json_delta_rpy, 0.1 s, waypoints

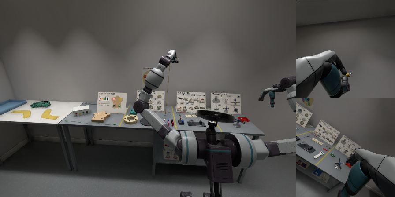R 472 -565 462, 0 0 -100, 100 0 0, 119, tips 21 -13 152, 30 130 154, 6 130 155. L 708 241 798, 78 -44 -45, -50 0 -86, 0, tips 25 -44 133, 27 -69 136, 9 -56 79. Base. Camera -734 425 949, 93 5 -38, 6 -100 1

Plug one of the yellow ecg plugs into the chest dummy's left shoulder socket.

{"right": {"rotation": {"roll": -0.1, "pitch": 0.2, "yaw": 0.0}}, "left": {"position": {"x": 0.1, "y": 0.5, "z": -0.4}, "thumb": {"thumb_x": 1.0, "thumb_y": -6.6, "thumb_z": -3.1}, "index": {"index_x": 1.0, "index_y": 7.0, "index_z": -4.0}, "middle": {"middle_x": 0.0, "middle_y": 0.9, "middle_z": -0.1}}, "base": {"forward": 0.2, "left": 0.1, "turn_left": 0.0}}
